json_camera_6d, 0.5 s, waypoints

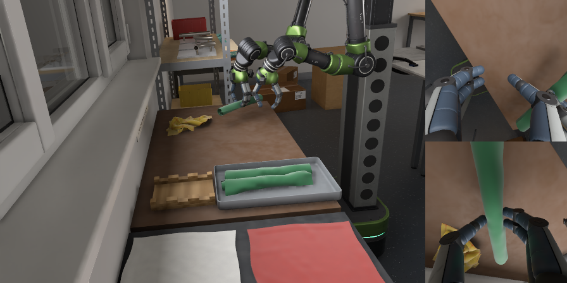R 122 -172 1634, 8 96 26, 68 13 -72, 25, tips 0 -24 146, 12 18 148, -12 19 148. L 223 -152 1517, 6 92 38, -90 -11 43, 40, tips 0 29 145, 12 -28 146, -12 -28 147. Base. Camera 1370, -7 -92 -39
{"right": {"position": [0.122, -0.172, 1.634], "rotation": [0.724, -0.235, 0.648, 0.685, 0.133, -0.717], "gripper": 0.025, "thumb": [0.000, -0.024, 0.146], "index": [0.012, 0.018, 0.148], "middle": [-0.012, 0.019, 0.148]}, "left": {"position": [0.223, -0.152, 1.517], "rotation": [-0.437, 0.370, -0.820, -0.897, -0.113, 0.427], "gripper": 0.040, "thumb": [0.000, 0.029, 0.145], "index": [0.012, -0.028, 0.146], "middle": [-0.012, -0.028, 0.147]}, "base": [0.000, 0.000, 0.000]}

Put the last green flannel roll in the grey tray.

{"right": {"position": [0.122, -0.173, 1.632], "rotation": [0.721, -0.231, 0.654, 0.689, 0.135, -0.712], "gripper": 0.011, "thumb": [0.000, -0.006, 0.140], "index": [0.012, 0.004, 0.143], "middle": [-0.012, 0.003, 0.143]}, "left": {"position": [0.223, -0.152, 1.517], "rotation": [-0.443, 0.370, -0.817, -0.894, -0.115, 0.433], "gripper": 0.040, "thumb": [0.000, 0.029, 0.145], "index": [0.012, -0.029, 0.146], "middle": [-0.012, -0.029, 0.146]}, "base": [0.000, 0.013, 0.002]}
